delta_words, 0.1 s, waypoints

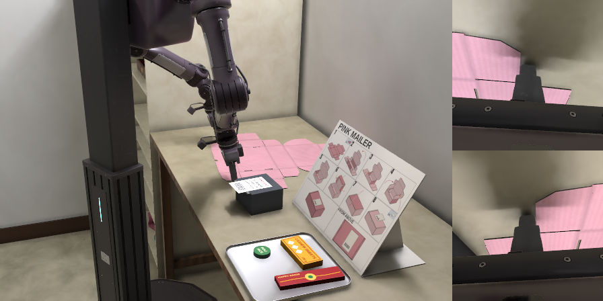R 25 808 1697, 17 99 2, -16 0 99, 0. L -34 808 2070, 17 99 3, -16 0 99, 0. Base. Camera 827, 0 38 92, 100 0 0

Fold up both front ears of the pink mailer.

R down 5 tipaway 1 open 1 L down 6 tipaway 0 open 1 B500500500
